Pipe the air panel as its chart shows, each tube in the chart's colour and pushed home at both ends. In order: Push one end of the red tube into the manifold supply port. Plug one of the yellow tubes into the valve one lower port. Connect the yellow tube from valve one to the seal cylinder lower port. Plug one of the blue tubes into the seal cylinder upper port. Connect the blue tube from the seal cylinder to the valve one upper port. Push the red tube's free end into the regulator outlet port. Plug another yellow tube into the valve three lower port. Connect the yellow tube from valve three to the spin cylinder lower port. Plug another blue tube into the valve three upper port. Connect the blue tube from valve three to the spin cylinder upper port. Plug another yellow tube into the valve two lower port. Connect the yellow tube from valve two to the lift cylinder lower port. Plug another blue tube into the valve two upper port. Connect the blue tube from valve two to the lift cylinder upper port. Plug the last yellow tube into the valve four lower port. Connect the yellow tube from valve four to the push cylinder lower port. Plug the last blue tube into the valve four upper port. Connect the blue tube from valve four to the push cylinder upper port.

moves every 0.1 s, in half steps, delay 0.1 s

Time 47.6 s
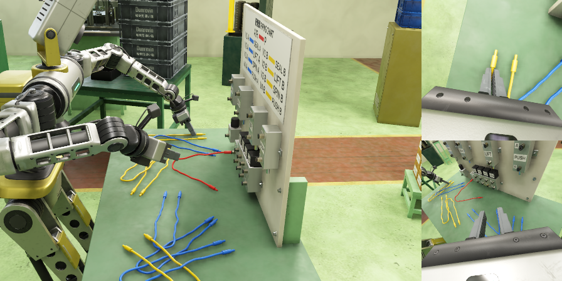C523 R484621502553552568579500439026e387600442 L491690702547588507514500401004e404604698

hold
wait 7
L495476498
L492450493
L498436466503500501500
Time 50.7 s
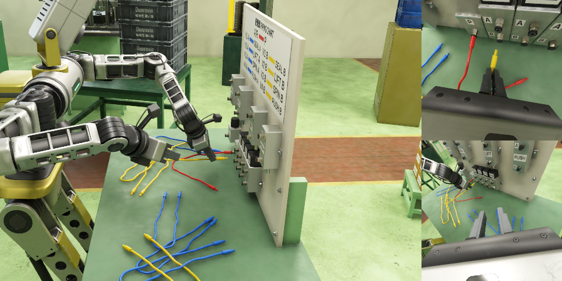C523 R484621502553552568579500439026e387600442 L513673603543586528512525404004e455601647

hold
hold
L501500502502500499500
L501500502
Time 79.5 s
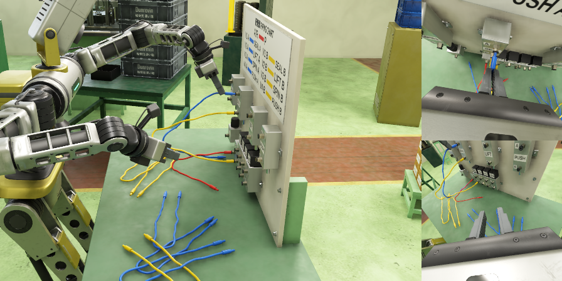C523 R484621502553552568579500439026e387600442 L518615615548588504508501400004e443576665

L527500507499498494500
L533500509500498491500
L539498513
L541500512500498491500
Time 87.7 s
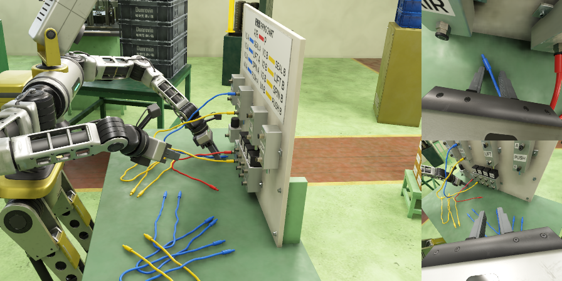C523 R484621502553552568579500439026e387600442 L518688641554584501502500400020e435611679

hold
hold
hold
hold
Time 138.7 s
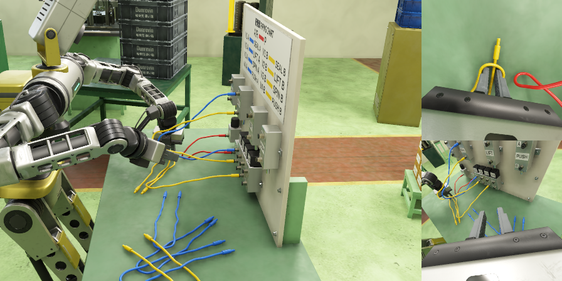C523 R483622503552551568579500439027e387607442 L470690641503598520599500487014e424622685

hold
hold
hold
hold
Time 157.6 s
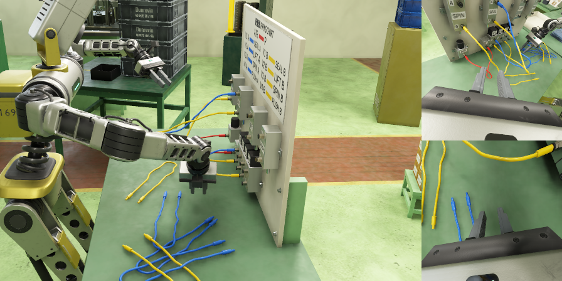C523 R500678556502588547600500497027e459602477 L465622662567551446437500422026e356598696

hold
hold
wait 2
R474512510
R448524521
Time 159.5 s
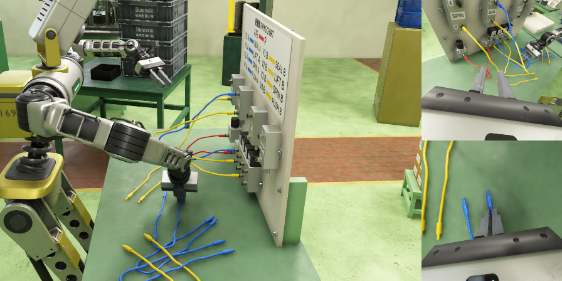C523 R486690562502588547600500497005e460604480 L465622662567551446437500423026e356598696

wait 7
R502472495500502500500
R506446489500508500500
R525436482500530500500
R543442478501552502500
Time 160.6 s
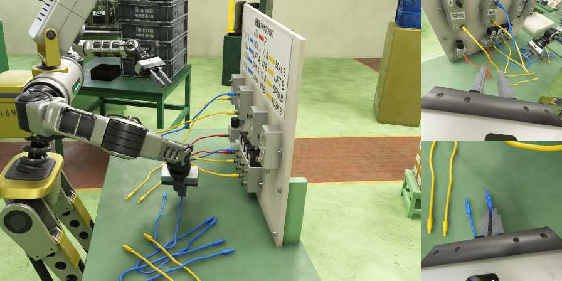C523 R487683561504588547600500491005e459601478 L465622662567551446437500423026e356598696

R553456476501564502500
R554468478500568500500
R553472481500568500500
R551472486500570500500
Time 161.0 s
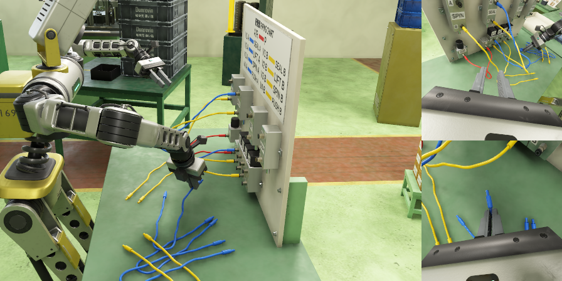C523 R498673556525588540584500446005e457593475 L465622662567551446437500423026e356598696

R548468500500570500500e516480530
R541462517500570500500e525478550
R528458547500568500500e533480573
R519456575500562500500e537482597
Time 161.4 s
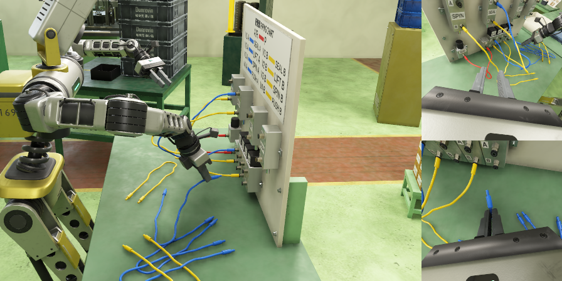C523 R508666557542588522547500411005e460589481 L465622662567551446437500422026e356598696

R520466588498552501500e535488616
R526484582500540500500e525498609
R533508553500522500500
R537522523502508499500
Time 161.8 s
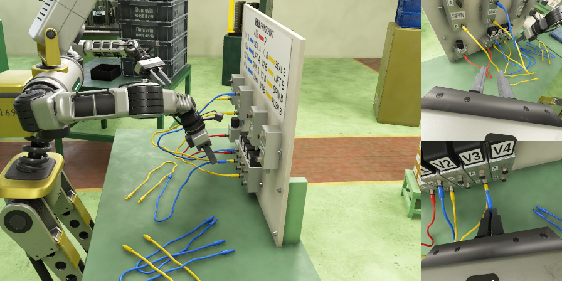C523 R513660575546588506513500401005e467587504 L465623662567551446437500422026e356598696

R527520506
hold
hold
hold
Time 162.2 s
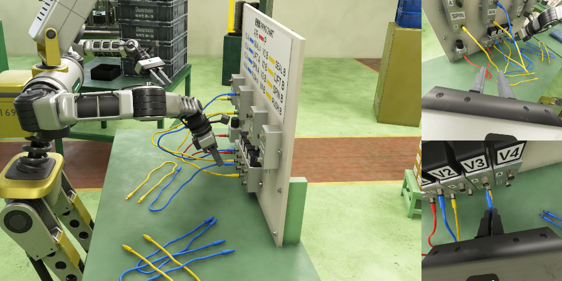C523 R518663576547588506512500401005e469590509 L465622662567551446437500423026e356598696

hold
hold
hold
R509500500
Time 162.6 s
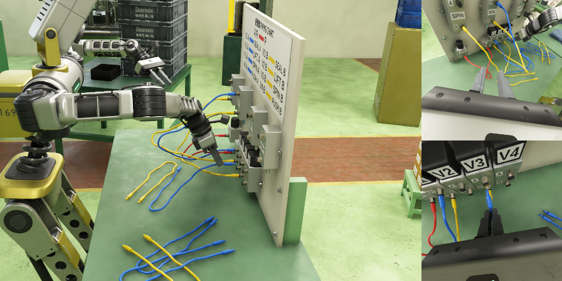C523 R518663576547588506512500401005e469590509 L465622662567551446437500423026e356598696

R518500501
R516500502
R512500503
R514500502
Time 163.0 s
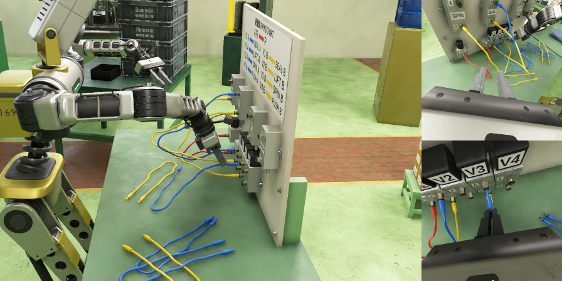C523 R520663576547588506512500401005e469591510 L465622662567551446437500423026e356598696

R515498500
R513498499499502498500
hold
hold
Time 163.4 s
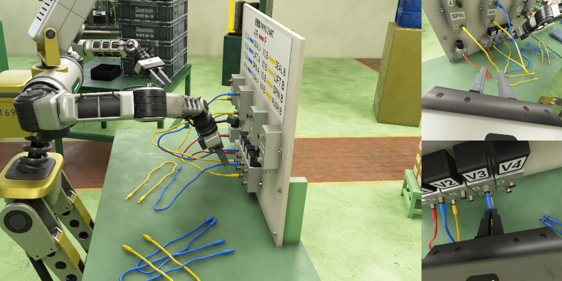C523 R522663576546588505511500401005e469591511 L465622662567551446437500423026e356598696

hold
hold
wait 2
R517498499500500496500
R528498498
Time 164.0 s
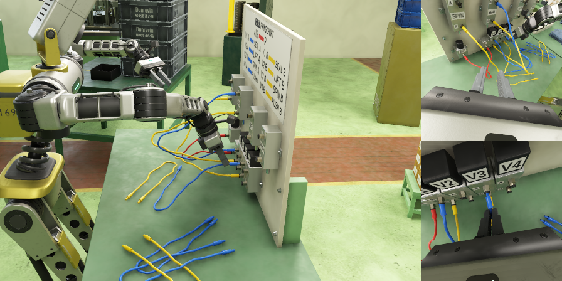C523 R522663576547588505511500401005e469591511 L465622662567551446437500423026e356598696

R534496498501500493500
R543494498500500491500
R544496495500502491500
R541498494
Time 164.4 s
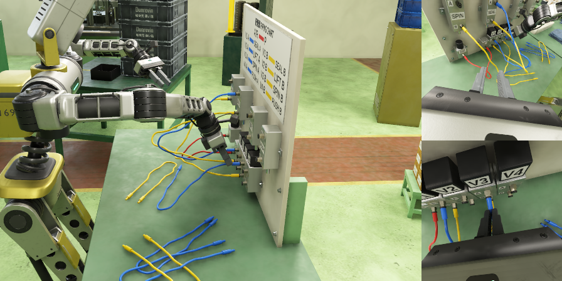C523 R525663577547588505513499401005e469592512 L464622662567551446437500423026e356598696

hold
R539498493501502488500
hold
R537498494500502491500
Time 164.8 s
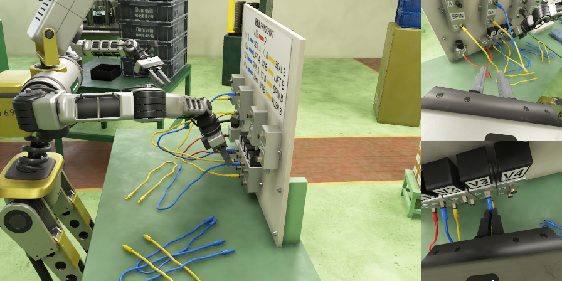C523 R525663577547588506513500401005e469592513 L464622662567551446437500423026e356598696

R524498496500502496500
R507500497501504497500
R495502498502504499500
R488500499
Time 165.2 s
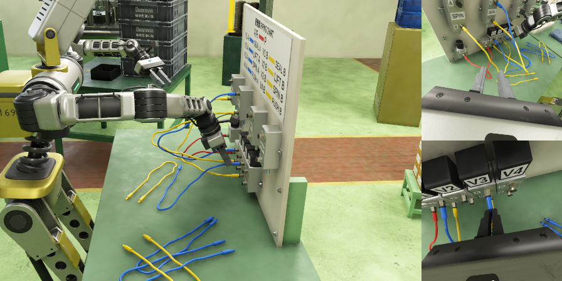C523 R524663577546589505512500401005e469592512 L465622662567551446437500422026e356598696

R491500500500500500500
hold
R497500499
R502500499500500500500
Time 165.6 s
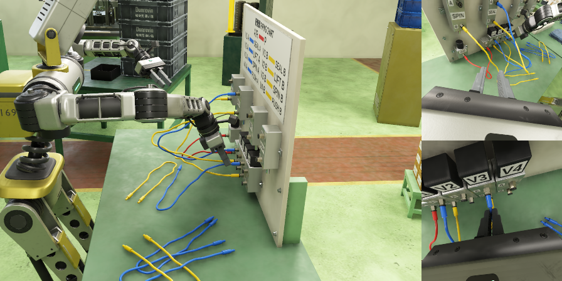C523 R524663577547588506512500401005e469592511 L465622662567551446437500423026e357598696

hold
hold
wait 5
R500500500500500500522
hold
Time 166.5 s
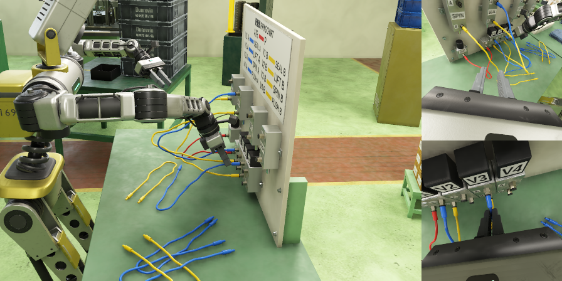C523 R524663577547588506512500401005e469592511 L465622662567551446437500423026e356598696

hold
hold
R500498500
hold
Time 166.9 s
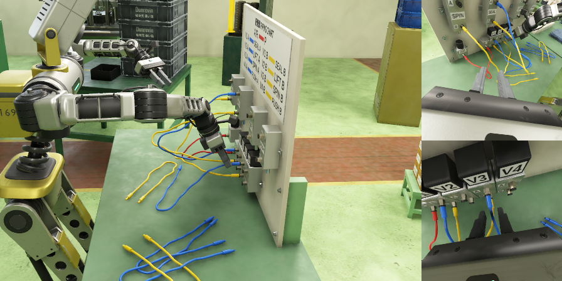C523 R524663577547588506512500401027e469592511 L465622662567551446437500423026e356598696

R493484499
R479462498
R463450490500492500500
R446456478499474498500e485462439
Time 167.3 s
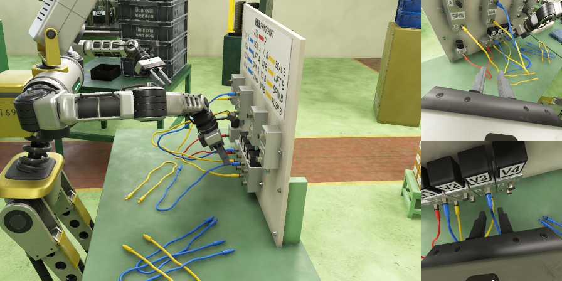C523 R522659576547588506512500401027e469590510 L465622662567551446437500423026e356598696

R439480466500454496500e479472415
R440514459502440495500e474498400
R443536456504434494500e470518399
R440544455505432496500e464526402
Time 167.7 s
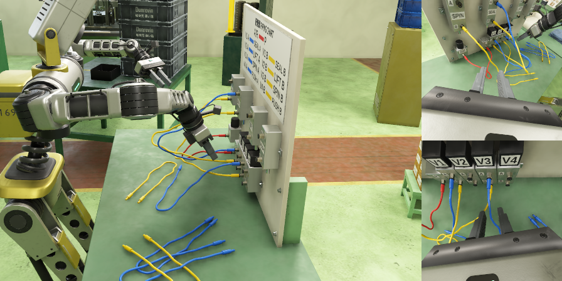C523 R509655570545587520541500409027e464585493 L465622662567551446437500423026e356598696

R440544455505432496500e460526411
R440544455505432496500e457518425
R441544457505434498500e458520436
R446542463505438498500e462536445
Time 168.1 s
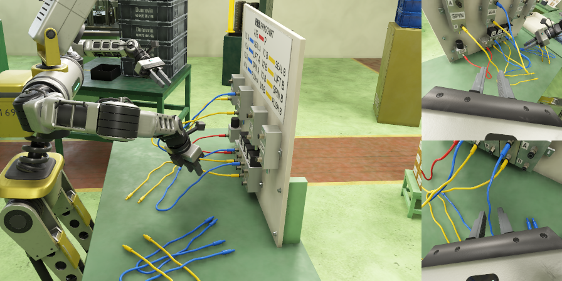C523 R496665560532584544581500441027e456590474 L465623662566551446437500423026e356598696

R454546470504446498500e474544461
R472552491503464497500
R488552508501480497500
R495534509
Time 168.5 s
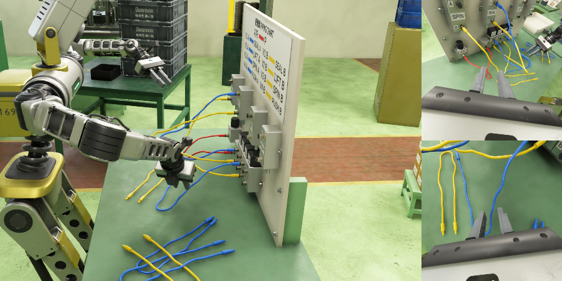C523 R487674554514582556597500475027e450597466 L465622662567551446437500423026e356597696

hold
R502500499500500500500
hold
R500500500
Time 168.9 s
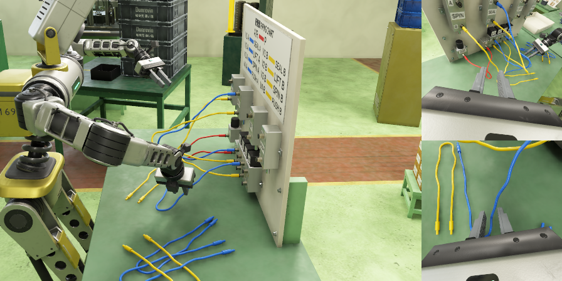C523 R486679555512582556598500479027e451600467 L465622662567551446437500423026e356597696

hold
hold
R496502502
R482506513
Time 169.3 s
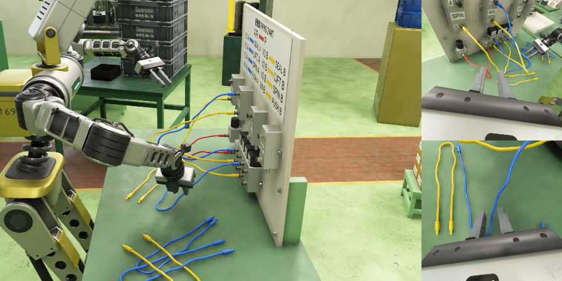C523 R486679555512582556598500479027e451600467 L465622662567551446437500423026e356597696

R464512523
R450518531
R444522536
R450526536
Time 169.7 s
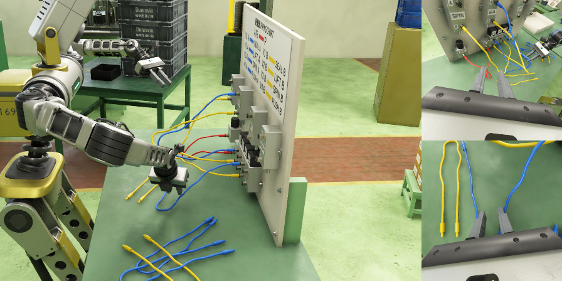C523 R479681560512582556598500479027e453601469 L465622662567551446437500422026e356597696

R464530527
R479532516
R493528508e506516508
R499518503
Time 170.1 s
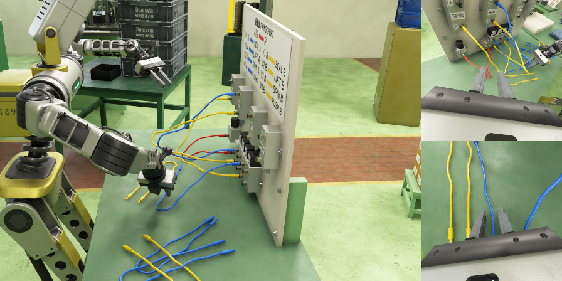C523 R471688566512582556598500478027e455609472 L465622662567551446437500423026e356597696

hold
R500500500500500500474
hold
hold
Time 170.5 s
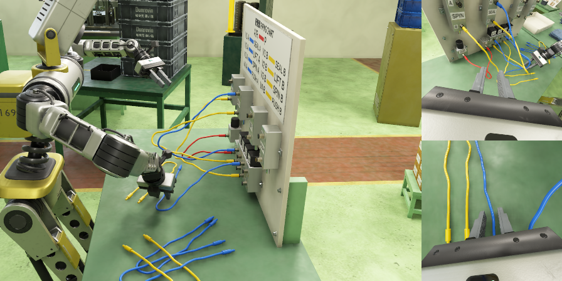C523 R471690566512582556598500478024e455609473 L465622662567551446437500423026e356598696

hold
hold
hold
hold
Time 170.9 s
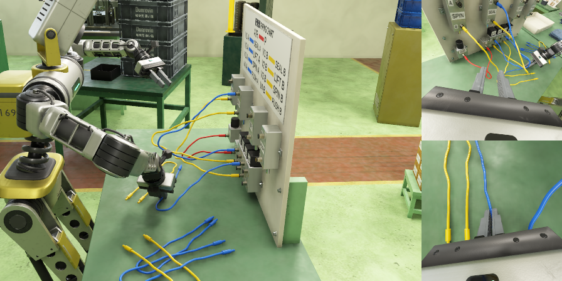C523 R471690566512582556598500478005e455609473 L465622662567551446437500423026e356598696

hold
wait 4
R501496473 L522496481503492503500
R501490445500498500500 L545492464506484508500
R503490433e464476455 L559488447507478510500
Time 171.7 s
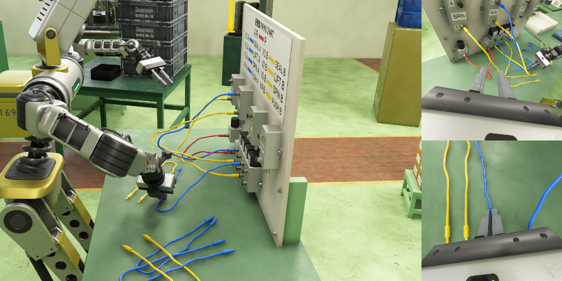C523 R471689562512582556598500479005e454608471 L468622660568553449440500420026e358597696

R504494437500498500500e459486453 L568486441507474510500
R506498436500496500500e452498452 L569488434506470513500
R506500431 L568490427506466513500
R509500428500498500500 L563492421507462515500
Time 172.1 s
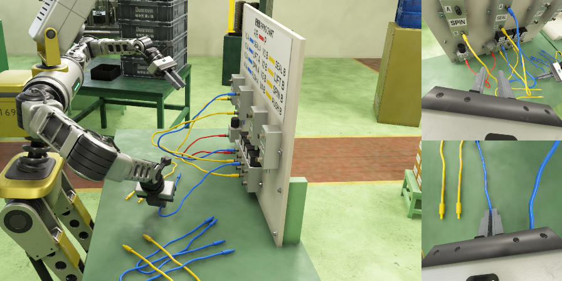C523 R472688548511582556598500481005e445605461 L482620646570562466456500410026e379598701

R512502424500496500500 L552502411506458517500
R512504424 L533514399504454518500
R510504430500496500500 L504528393503452521500
R509502441 L475540395503454521500
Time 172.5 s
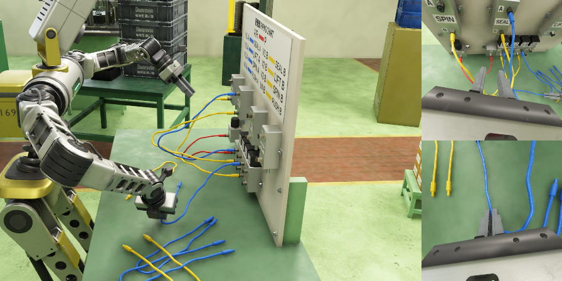C523 R474688532510582557598500482005e434604452 L491621625568572490486500401026e416602694

R504502470 L450552404500458520500e615500404
R500500491 L436560412497460519500e591486406
R500500500 L432564417496460520500e575466404
L431570419494458520500e564452399
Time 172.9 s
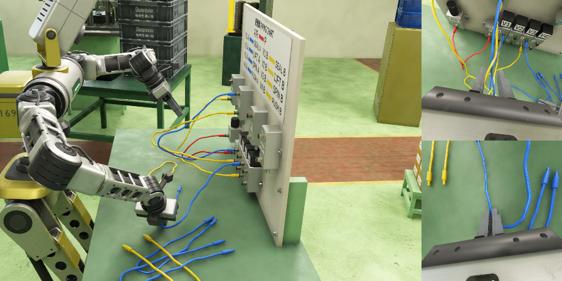C523 R475688526509582557599500484005e429605449 L480633605557582510518500402026e442601673

L433578425492454521500e552456397
L436586432490450522500e541466400
L439594438486448522500e530494412
L451600445485448520500e522538433
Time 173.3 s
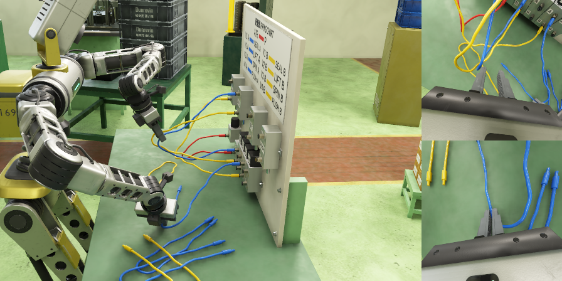C523 R475689526509582557599500484005e429604450 L466651589537590522551500414026e454592650

Re497502499 L481606458488458517500e513568457
L510604474490474511500e505570476
L527582488494488505500
L531556497
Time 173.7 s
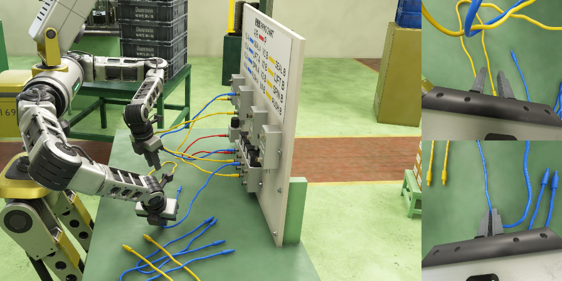C523 R475688526509582557599500484005e429605450 L463673581521595523572501430026e457603639

L520526500
hold
hold
hold
L500500500
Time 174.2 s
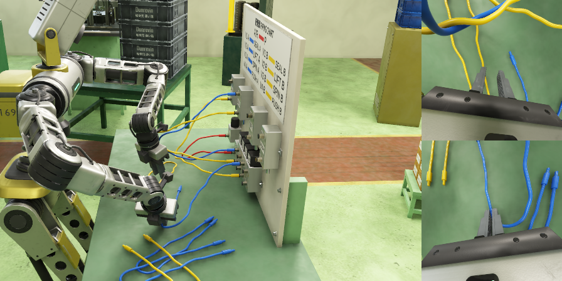C523 R475688526509582557599500484005e429605450 L467678581521595523572501431026e457607638

hold
hold
L519508489500500500507
L540516477500498500500
L552522470
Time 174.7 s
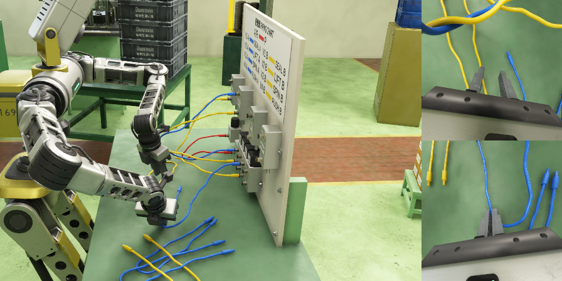C523 R475688526509582557599500484005e429605450 L469679579521595522572500431033e457608638

L557526466499498498500
L550532471499498498500
L538536478500498500500
L524534489
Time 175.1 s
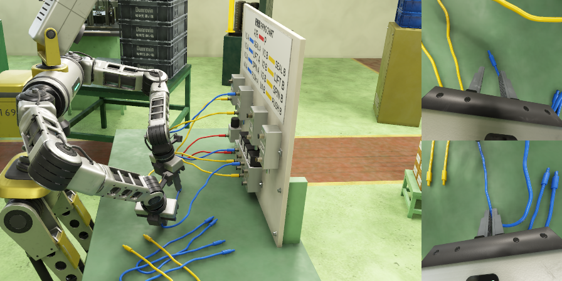C523 R475688526509582557599500484005e429605450 L480686573521595523574500432033e457611629

L509530496
L502516499499500498500
hold
hold
